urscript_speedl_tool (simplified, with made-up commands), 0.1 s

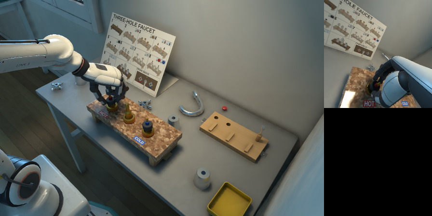R -209 635 708, 0 100 0, 90 0 45, 32, tips 18 37 176, 35 90 178, 8 89 178, -14 61 80, -31 59 72. Base. Camera 777, 0 70 71, 100 1 0

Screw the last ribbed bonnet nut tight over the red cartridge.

speedl(in_tool([0.000, 0.000, 0.000, 0.00, 0.00, 0.00]), a=5)
rq_move(173)
set_thumb([0.008, -0.014, 0.000])
set_index([-0.005, 0.028, 0.000])
set_middle([0.000, 0.040, 0.004])
set_ring([0.004, -0.002, 0.034])
set_little([-0.007, -0.006, 0.030])
set_base([0.000, 0.000, 0.00])
